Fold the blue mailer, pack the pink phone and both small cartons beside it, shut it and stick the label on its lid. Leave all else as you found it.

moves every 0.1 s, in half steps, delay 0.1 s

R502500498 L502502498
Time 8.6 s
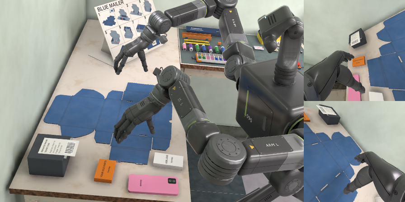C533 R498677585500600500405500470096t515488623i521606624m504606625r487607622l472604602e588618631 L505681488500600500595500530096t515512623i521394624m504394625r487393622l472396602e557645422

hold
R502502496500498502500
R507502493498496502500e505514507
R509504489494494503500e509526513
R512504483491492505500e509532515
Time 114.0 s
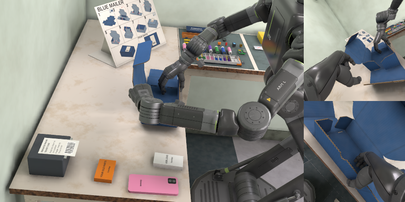C533 R544709604508600502404508474059t516512624i520591624m504579625r488579621l473581609e600663680 L509684537495583555524555420026t515482625i515425626m506457575r490460566l479461560e590652474

L441520528t500501500i500498500m499500500r500500499l499500500
L464512539m500500501r500500501l500500501
L489506551t499512502
L512500545
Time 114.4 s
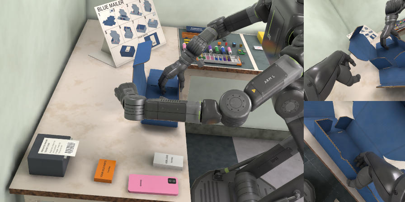C533 R544709604508600502404508474059t516512624i520591624m504579625r488579621l473581609e600663680 L498687543496584554526553419021t515479624i516428625m506457574r490460566l478461559e578650487

L527498527t500501500
L535496510
L538496504e530502461
L538496500
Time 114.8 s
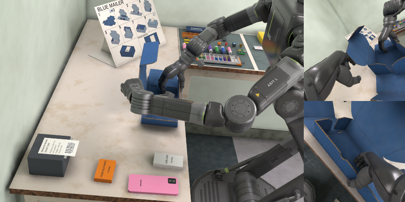C533 R544709604508600502404508474059t516512624i520591624m504579625r488579621l473581609e600663680 L504686548495584554526553419025t515481624i515426625m506457574r490460566l479461560e582653484

L538498498
L538500498i499500500
L536500498
L528500499
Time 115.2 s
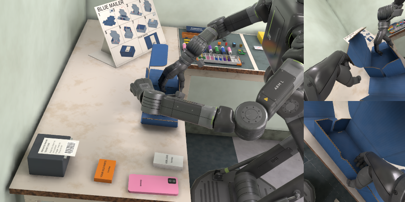C533 R544709604508600502404508474059t516512624i520591624m504579625r488579621l473581609e600663680 L513685548495584554526553419025t515481624i515426625m506457574r490460566l479461560e589653476

L512502499
hold
hold
L476504504i501500500
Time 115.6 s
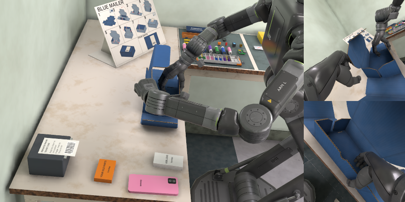C533 R544709604508600502404508474059t516512624i520591624m504579625r488579621l473581609e600663680 L516684548495584554526553419025t515481624i514425625m506457574r490460566l479461560e592653473

L453504503
L442506500
L446508493
L463506472
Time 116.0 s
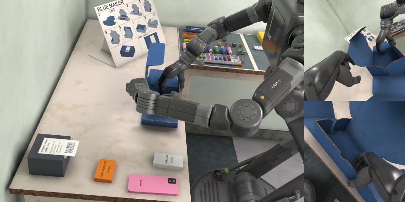C533 R544709604508600502404508474059t516512624i520591624m504579625r488579621l473581609e600663680 L507685548496584554526553419025t515481624i515425625m506457574r490460566l479461560e586653479

L481504450
L500500440e508486477
L518498441
L544496446500502502500
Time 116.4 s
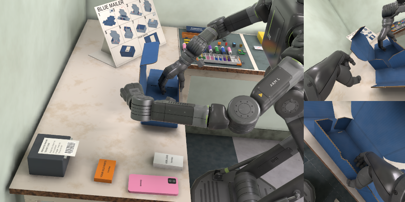C533 R544709604508600502404508474058t516512624i520591624m504579625r488579621l473581609e600663680 L504685538495584554526553419025t515481624i515425625m506457574r490460566l479461560e583651481

L565500454500506502500
L576514465499514506500
L575530475499520508500
L572538481501522510500e541506472
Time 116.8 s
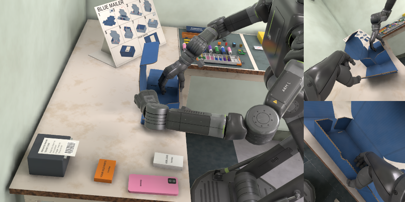C533 R544709604508600502404508474059t516512624i520591624m504579625r488579621l473581609e600663680 L518686529496584554518554417025t515481624i515425625m506457574r490460566l479461560e594651469

L566540486501522510500
L546542501499516506500
L526544517500510502500
L511546529
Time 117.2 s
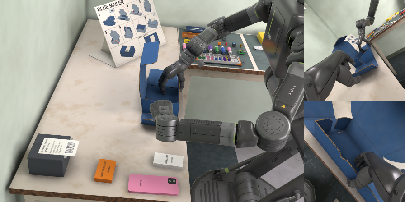C533 R544709604508600502404508474059t516512624i520591624m504579625r488579621l473581609e600663680 L531694527498584554504554416025t515481624i515425625m506457574r490460566l479461560e602653465

L503546532
L499542532
L499538528
L500524516
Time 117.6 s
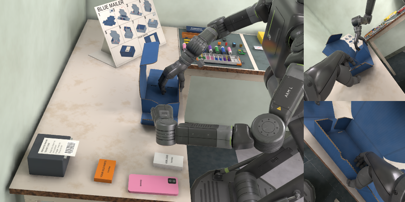C533 R544709604508600502404508474059t516512624i520591624m504579625r488579621l473581609e600663680 L532703534498584554503555416025t515481624i515425625m506457574r490460566l479461560e601658469

L499510506
hold
hold
Lt500495500i500505500
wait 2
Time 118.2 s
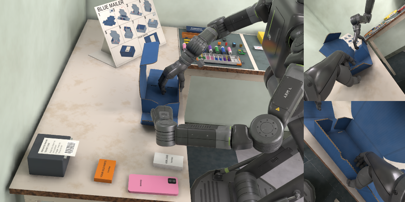C533 R544709604508600502404508474059t516512624i520591624m504579625r488579621l473581609e600663680 L532704535498584554503554416024t515480624i515426625m506457574r490460566l479461560e601660470

Lt500496500i500505500
hold
Lt500496500i500505500
Lt500496500i500505500
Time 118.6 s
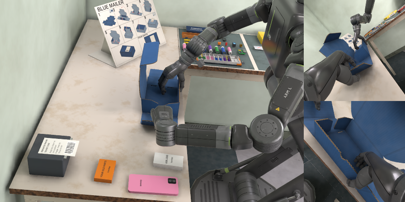C533 R544709604508600502404508474059t516512624i520591624m504579625r488579621l473581609e600663680 L532704535498584554503554416015t515474624i515432625m506457574r490460566l479461560e601660470

Lt500496500i500505500
Lt500496500i500505500
Lt499496500i500505500
Lt499496500i500505500
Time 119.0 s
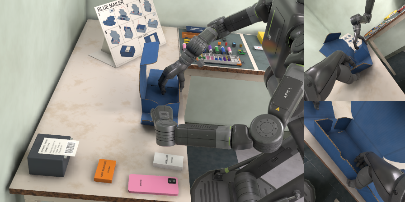C533 R544709604508600502404508474059t516512624i520591624m504579625r488579621l473581609e600663680 L532704535498584554503554416008t515470624i516438626m506457574r490460566l479461560e601660470

Lt500496500i501505500
Lt500496500i501506500
Lt500496500i500506500
Lt500496500i500505500
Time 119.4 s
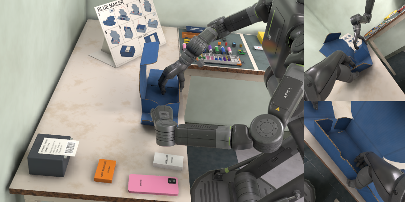C533 R544709604508600502404508474059t516512624i520591624m504579625r488579621l473581609e600663680 L532704535498584554503554416000t515465624i516444626m506457574r490460566l479461560e601660470

hold
Lt501495498i501506498r500500499
Lt501487495i502513494m500500497r500500497l500500498
Lt502481492i504520491l501500497
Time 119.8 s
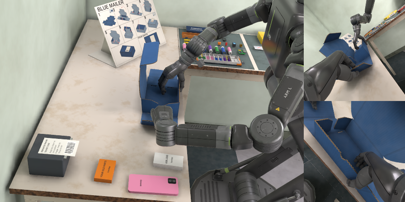C533 R544709604508600502404508474059t516512624i520591624m504579625r488579621l473581609e600663680 L532704535498584554503554416000t515463625i516448626m506456574r490460566l479461560e601660470

Lm500500497r500500497
Lt502481493m500500497r500500497l501499497
Lm500500497r500500497
Lm500500497r500500497l500500498
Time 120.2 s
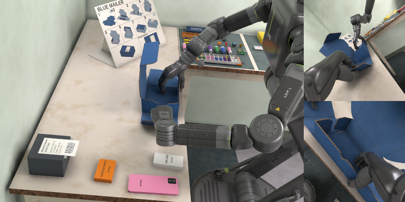C533 R544709604508600502404508474059t516512624i520591624m504579625r488579621l473581609e600663680 L532704535498584554503554416000t515462624i517450625m506456571r490460562l479461556e601660470

Lm500500497r500500497l500500498
hold
Lm500500497r500499497l500499498
hold
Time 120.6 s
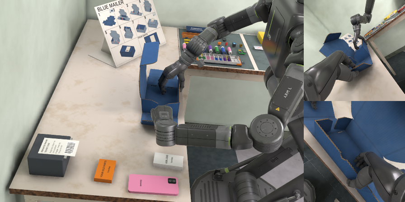C533 R544709604508600502404508474059t516512624i520591624m504579625r488579621l473581609e600663680 L532704535498584554503554416000t515462624i517450625m506456567r490460559l479460553e601660470

Lm500500497l500499498
hold
Lm500499498r499499499l500499499
hold
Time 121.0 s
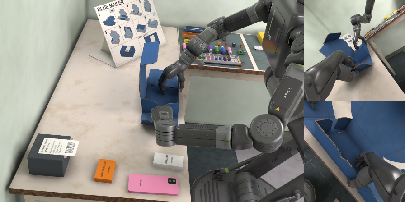C533 R544709604508600502404508474059t516512624i520591624m504579625r488579621l473581609e600663680 L532704535498584554503554416000t515462624i517450625m506456564r490459557l478459551e601660470

hold
L499486510492500501500r500498499
L500468518484500500500
L499458526478500500500e488462479
L499458532476500500500
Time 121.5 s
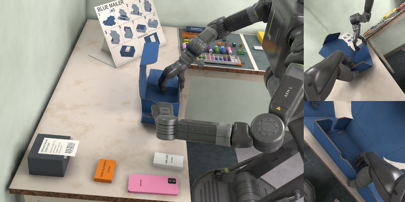C533 R544709604508600502404508474059t516511624i520591624m504579625r488579621l473581609e600663680 L532701537498587549503549413000t515462624i517449625m506455563r490457556l478458551e601657469

L500458536474500499500
L500460540476500498500
L500464544478500498500
L502472544482500500500
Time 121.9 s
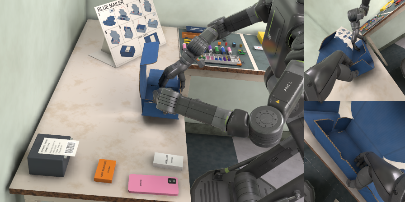C533 R544709604507600502404508474059t516511624i519592624m504580625r488579621l473581609e600663680 L533692543499595533503533405000t514461624i517449625m506455563r490457556l478458551e596650467

L502480544484500500500
L502486544486500499500
L502490544486500497500
L500496538488500497500
